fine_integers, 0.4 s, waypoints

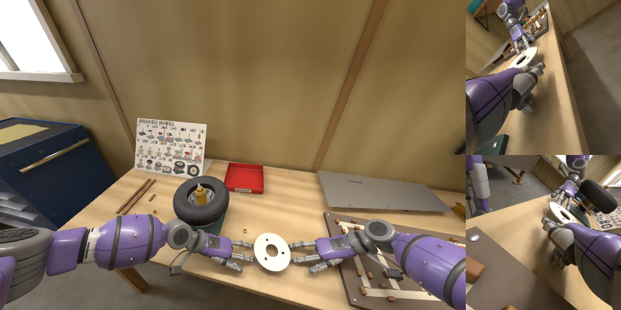R 366 -293 798, 3 14 -99, 7 99 14, 0, tips 55 104 74, 26 143 98, 5 40 64, -18 145 97. L 369 29 798, 3 -13 -99, -5 99 -14, 0, tips 55 -104 74, 27 -143 97, 6 -40 64, -18 -145 98. Base. Head 0 34. Camera 134 0 1412, 83 0 -56, 0 -100 0
36580,-29308,79828,1100,31024,2207,0,5534,10397,7413,2649,14257,9844,509,4005,6372,-1750,14480,9737,36947,2924,79777,-794,31094,-2116,0,5527,-10418,7416,2671,-14327,9674,550,-4015,6385,-1763,-14459,9764,0,0,0,12,6003

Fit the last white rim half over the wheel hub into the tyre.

36607,-28202,79745,1125,31012,2131,1,5615,10407,7403,2670,14440,9604,509,4007,6362,-1734,14484,9807,37055,1846,79706,-819,31085,-2127,0,5479,-10390,7424,2678,-14329,9670,552,-4017,6375,-1755,-14432,9778,-11,6,0,8,6003
